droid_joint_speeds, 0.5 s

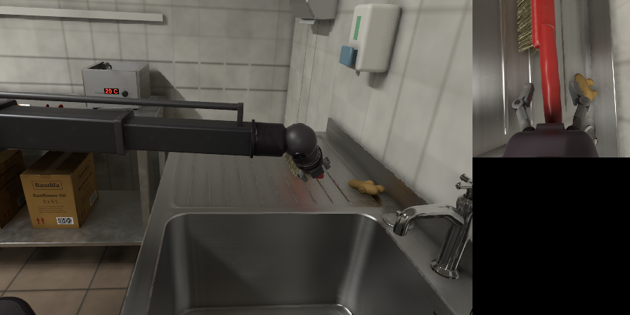R joints 51 246 246 44 -67 -117, 805 -738 50, 74 9 -67, 58 -58 57, 54. Torso joints 575. Camera 70 -1071 420, 71 58 -40, 65 -76 4

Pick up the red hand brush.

[0.00, 0.000, 0.000, 0.00, 0.00, 0.00, 0.27, 0.000]
